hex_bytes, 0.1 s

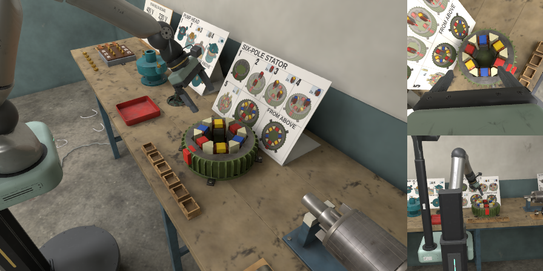R -17 451 768, 50 86 -10, -44 16 -88, 105. Camera 656, -2 62 79, 100 3 0

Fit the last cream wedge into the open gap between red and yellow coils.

7B286875784C7F1810000
